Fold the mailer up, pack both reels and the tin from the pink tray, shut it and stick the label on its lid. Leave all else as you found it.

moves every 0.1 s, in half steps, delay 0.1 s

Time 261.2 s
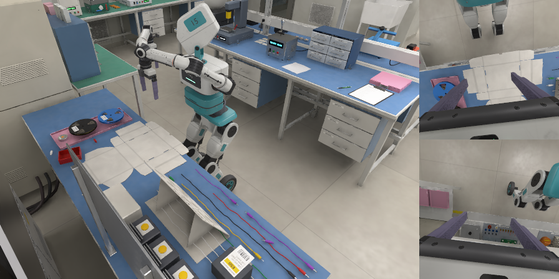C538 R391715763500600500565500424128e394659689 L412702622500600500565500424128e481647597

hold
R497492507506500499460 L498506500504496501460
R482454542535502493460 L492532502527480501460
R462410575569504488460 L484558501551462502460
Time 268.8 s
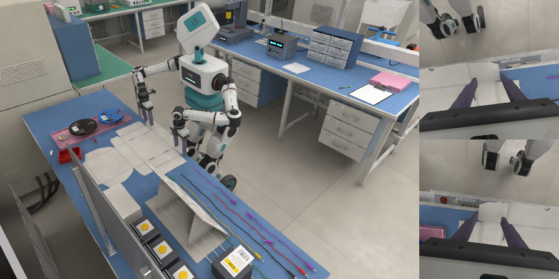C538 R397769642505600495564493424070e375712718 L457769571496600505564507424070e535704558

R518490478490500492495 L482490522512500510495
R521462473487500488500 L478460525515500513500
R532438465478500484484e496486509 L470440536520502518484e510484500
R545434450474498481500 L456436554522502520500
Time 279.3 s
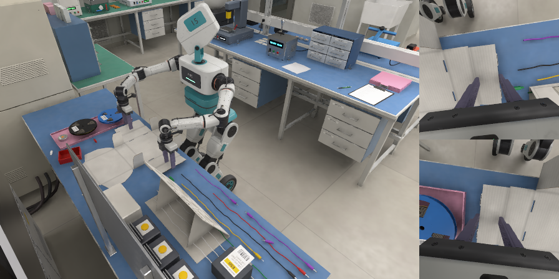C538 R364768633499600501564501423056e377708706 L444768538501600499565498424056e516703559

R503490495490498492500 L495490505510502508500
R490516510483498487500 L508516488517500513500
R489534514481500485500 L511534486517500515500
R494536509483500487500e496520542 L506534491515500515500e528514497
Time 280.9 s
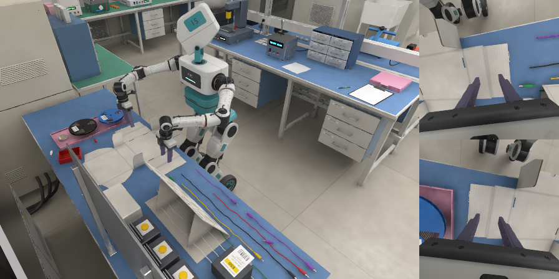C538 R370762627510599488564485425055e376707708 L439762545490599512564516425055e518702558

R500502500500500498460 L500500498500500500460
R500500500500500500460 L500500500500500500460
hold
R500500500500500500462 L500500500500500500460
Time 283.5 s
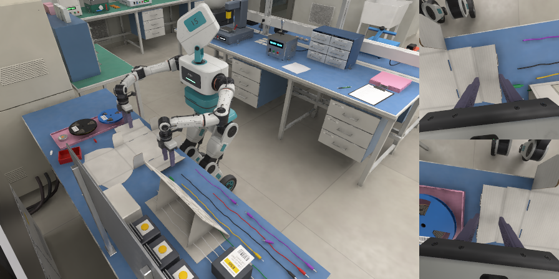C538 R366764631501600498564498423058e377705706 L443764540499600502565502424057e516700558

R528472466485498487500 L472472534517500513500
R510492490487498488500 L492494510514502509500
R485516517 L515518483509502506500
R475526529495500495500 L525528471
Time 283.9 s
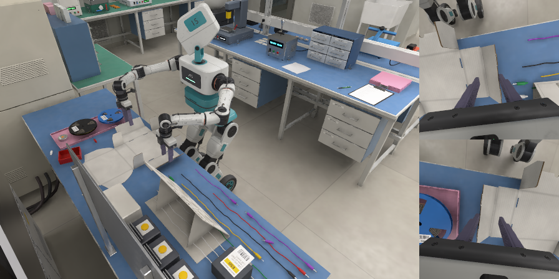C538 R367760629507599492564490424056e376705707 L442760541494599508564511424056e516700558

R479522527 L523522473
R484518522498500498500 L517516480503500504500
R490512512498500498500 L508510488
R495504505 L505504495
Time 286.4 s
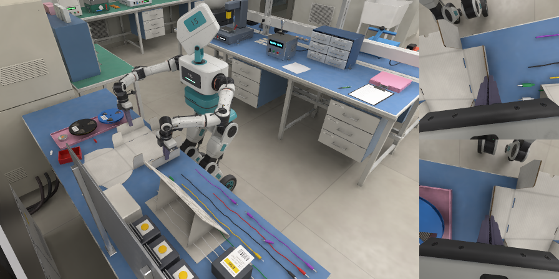C538 R370762626511599487563484424002e377707707 L439762544490599512564516425001e517701558

hold
R501484496505500505500 L498484500495500495500
R504468491510500508500 L494468501490500492500
R507460486512500510500 L491460506490500490500
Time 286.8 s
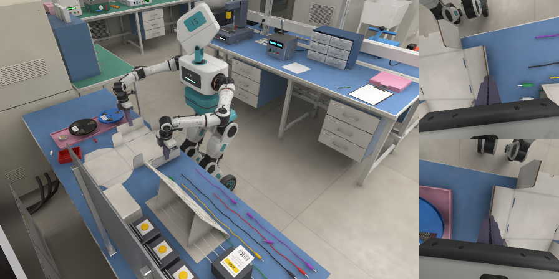C538 R371760625509599489564486424002e377705704 L439760544491599510564513424001e515700559

R511460486510500508500 L488458513490500492500
R516458478508500509500 L483460520491500494500
R522460475507500507500 L479462527491500494500
R525466471507500507500 L475466529493500493500
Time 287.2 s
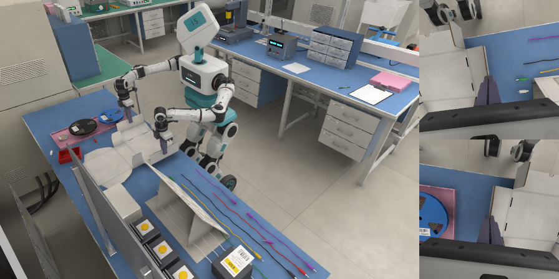C538 R372752623502600497564496423002e379700698 L437752546498600503565504424001e511696559

R525472471507500507534 L473470530493500493534
R517482480 L482482520
hold
L498500502500500502500
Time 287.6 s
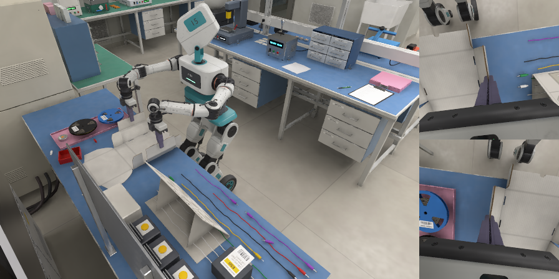C538 R377746618498600503564504423002e383695689 L432746551503600497565496424001e504692561

R502500498
R502500498500500500500 L500500502
R500496500 L500496500
R493476505493500495500 L507474493507500505500
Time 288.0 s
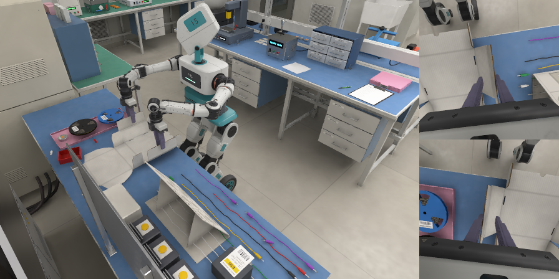C538 R377746617498600503564503423036e383695689 L432746551502600497564496424036e504692561

R487456509488496492522e485480529 L509454496512500510478
R482460483490476500500 L504460540508500511500e523486493
R482476451491454508539 L493480591504500509464e515492495
R480488441494444513500 L493494611502500508500
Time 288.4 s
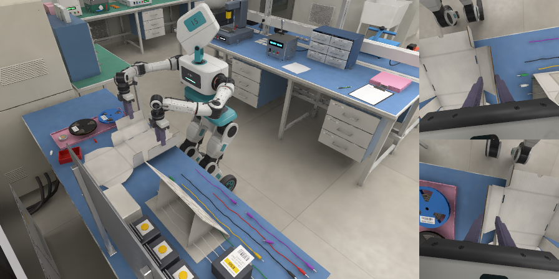C538 R374739615500600496573497432036e383690689 L433739557496600503564505424025e509690560

R479494445495442515540 L498500615502500508500
R478500451497442517525 L503508618504502507500
R475504458500444518510 L506514613504500507500
R476510462502444518500 L506518613504500507500
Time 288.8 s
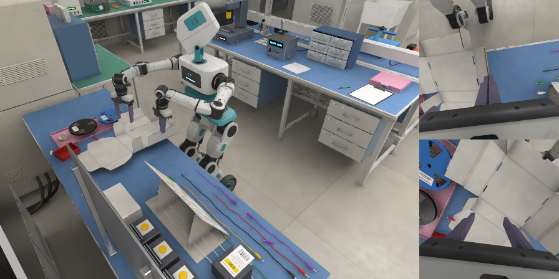C538 R369738604492599491595505470088e389688681 L433740582489599503564509424001e509693560

R477512466502444520504 L504520611503500506500e479504506
R475514468502444520500 L500524612503502506500
R475514468502444520504 L494526615
R477512468502444520500 L490530614503508504500
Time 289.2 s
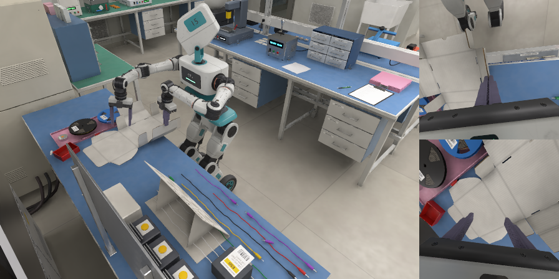C538 R364740596482598488597519512096e392689676 L433744607485599503567513426002e501694562

R477514468502444518503 L485536611500508502500
R478518470503448518500 L478538604500508502500
R480526473503454516500e505506493 L470540594501508504500
R488540480500468512500 L464542576499508504500
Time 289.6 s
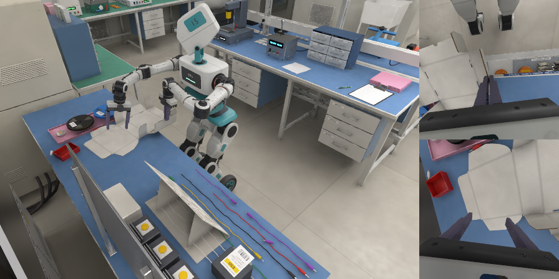C538 R360743590476595482583530546099e394690674 L430751627484599502567513427004e489696568

R492548489499482506500 L465540560498508502500
R495540495498492502500 L473530540500508502500
R497522496500496502500 L484516522500508502500
R500510498 L494508509
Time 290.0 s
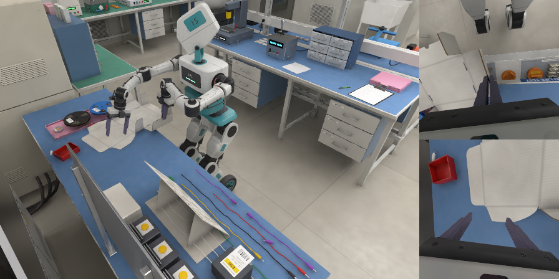C538 R358752587474594478572534560099e393694675 L423758641481598501566514426005e477699577

hold
hold
hold
hold
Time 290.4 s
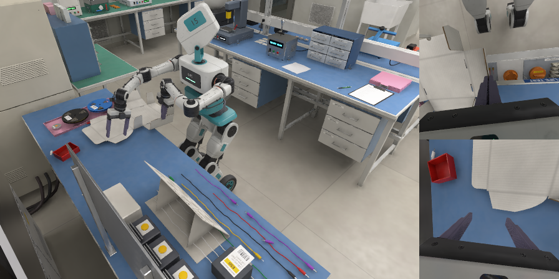C538 R358754587474594478572534561099e394695674 L422759642480598501565514425002e476699578

hold
R500456502498502500500
R497414505498504498500
R493410516495510497500
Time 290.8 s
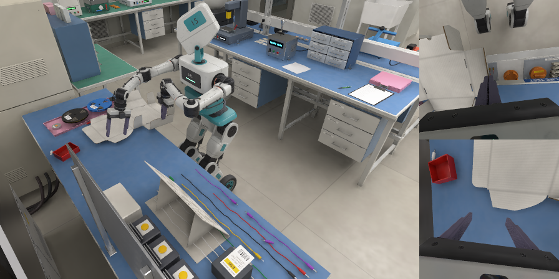C538 R358750587473594478572534560099e393693675 L422759642480598502565515425002e476700578

R487432529491518498495
R477452547487530496500
R469468561483540495491e450490575 L500502500
R464478568480546494500
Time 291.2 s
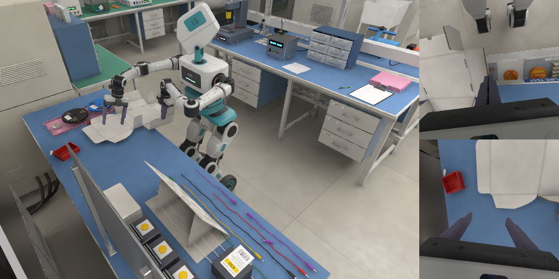C538 R354733595471592475582537543097e385686687 L422759642480598502565515425002e476700578

R463484572480548494496
R463486572480548494500
R465484572480548494496
R463482572480546494500
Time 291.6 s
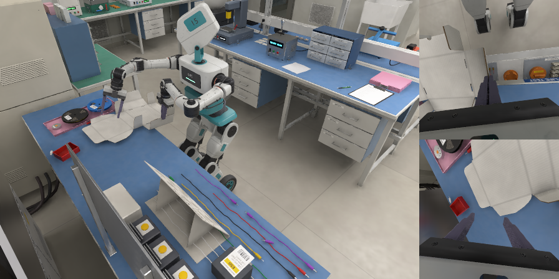C538 R346729611465589472593538504081e377688704 L422759642480598502565514425002e476700578

R463484572480546494496e483500569
R464484574480548492500
R464482574480548492495
R464484574480548494500
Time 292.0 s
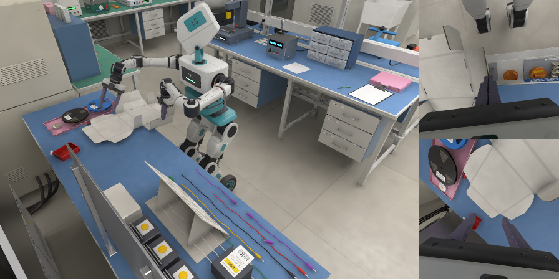C538 R338725627459587471589530465072e374689720 L422759642480598502565514425002e476700578

R463484572480548494496
R463484572480548494500
R464484574480548494496
R464484574480548494500e504496552
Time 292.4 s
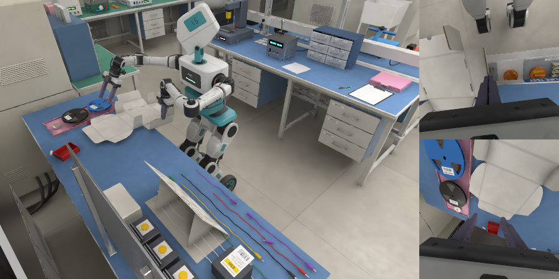C538 R330721644453584474570518431064e373691732 L422759642480598502565514425002e476700578

R464484574482546493496
R467484570483542495500
R471488559485538497500
R479492541489526496500
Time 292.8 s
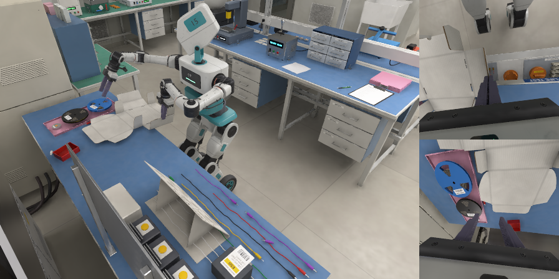C538 R323718658449583478547506412060e374690740 L422759642480598502565514425002e476700578

R490496522493514497500
R496498511498508500500
hold
R500500498
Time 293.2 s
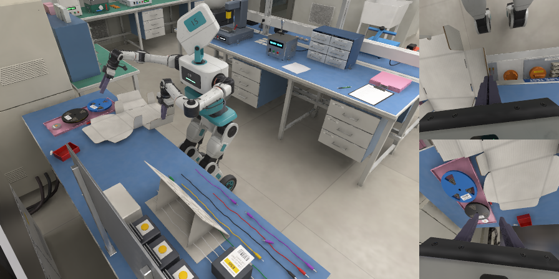C538 R320717664447583481534500406060e375690743 L422759642480598502565514425002e476700578

hold
L502502498
L515500481
L527496462
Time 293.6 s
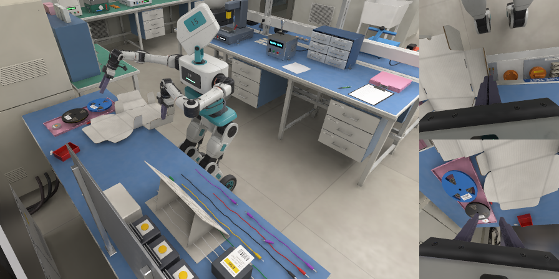C538 R320717664447583481534500406060e375690743 L423759641480598502564515425001e478700576

L533494453e544490465
L533494453
L533496453497498496500
L535496448
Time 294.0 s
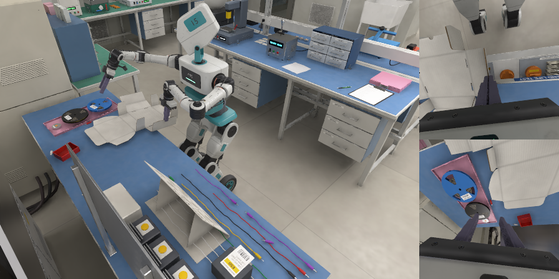C538 R320717664447583481534500406060e375690743 L430758631480598502563515424001e489699569

L536496444499500496500
L539496439
L540498433
L539498431500500498500
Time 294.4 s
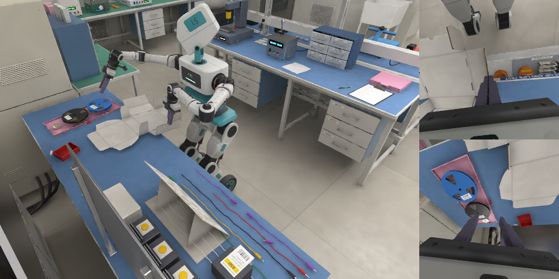C538 R320717664447583481534500406060e375690743 L437757621481598503563514424001e499699563

L541498429
L541500427499498496500
L539500427499498496500
L537498428499500496500e574490492
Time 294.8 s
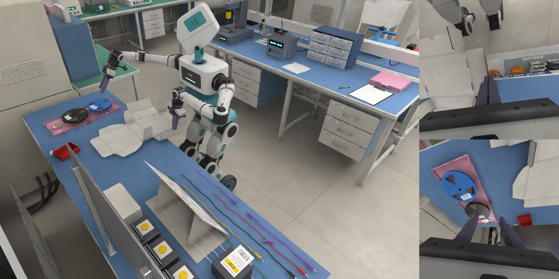C538 R320717664447583481534500406060e375690743 L446756605482598504563514423001e518699558

L530500427499500496500
L524498424
L515500422499498496500
L507502421499500496500
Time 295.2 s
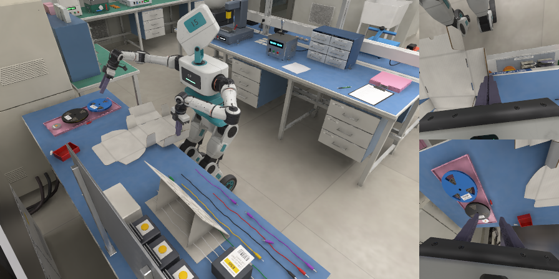C538 R320717664447583481534500406060e375691743 L453756589484599505562514423001e533698557

L501502420499500496500
L494502420499498496500
L487502421500498498500
L479502425500500498500e477492498
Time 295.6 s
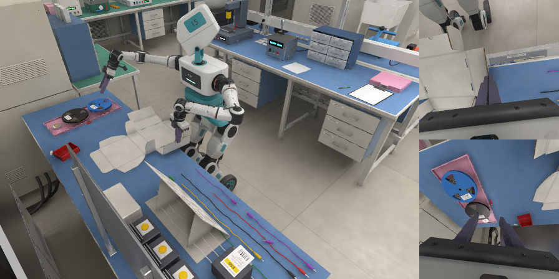C538 R320717664447583481534500406060e375691743 L453756572487599508562514423001e536699558

L472504430499500496500
L465504436
L460506441498498498500
L459504445
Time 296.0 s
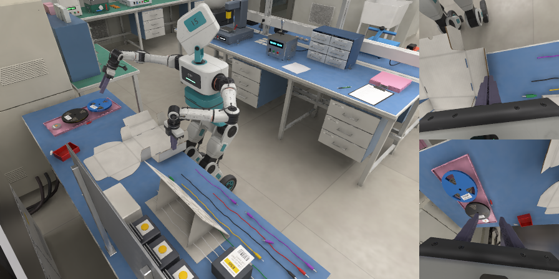C538 R320717664447583481534500406060e375691743 L447756555491599511562514423001e526698557

L465502456498498500500
L471502469498498500540
L484502483498498498540
L495502493498498498540
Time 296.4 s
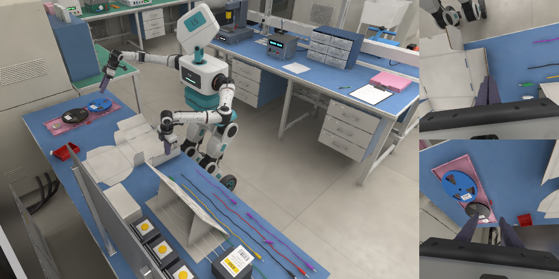C538 R320717664447583481534500406060e375690743 L440756547490599511562514423001e519698558

L500502500498500500540
L500500502500500500524
hold
L498500500
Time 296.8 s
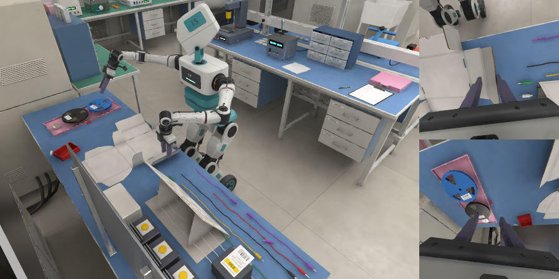C538 R320717664447583481534500406060e375690743 L440757546491599510562513423041e518698558

hold
hold
hold
L509474496498500500500
L518450498496500503500
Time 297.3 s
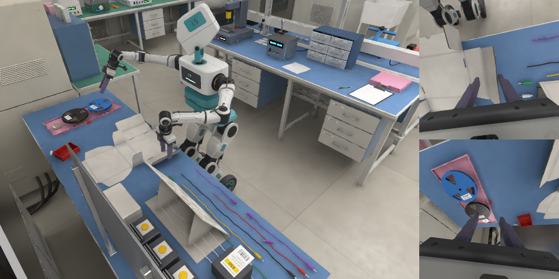C538 R320717664447583481534500406060e375690743 L440756546491599510563513423055e518697558

L527438521495500505500
L532440547491500508500e552476496
L532444557489498508500e559478499
L527452556491498508500
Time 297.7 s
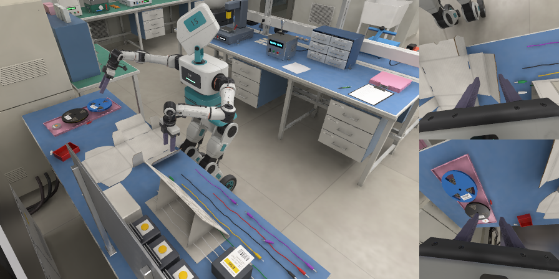C538 R320717664447583481534500406060e375690743 L445745551487599505562512423055e526694557

L520470541495500505500
L511482524496500503500
L504492511
hold
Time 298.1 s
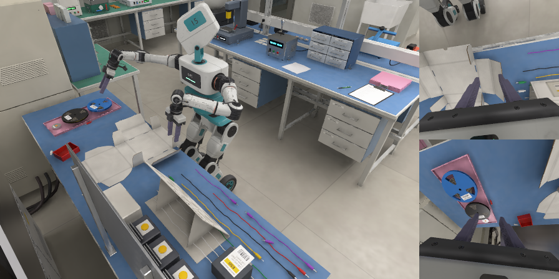C538 R320717664447583481534500406060e375690743 L449737560482598499562510422055e533691557

L500500500
hold
B501500500
B509500500
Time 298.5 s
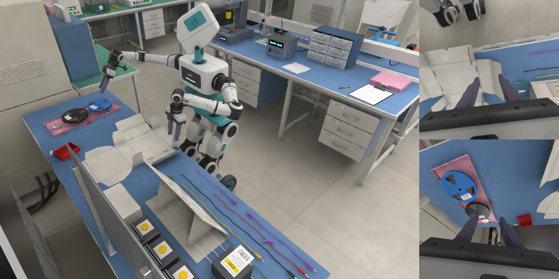C538 R320716664447583481534500406060e375690743 L449737560483598499562510423055e533691557

B524500500
B539500500
B548500500
B550500500
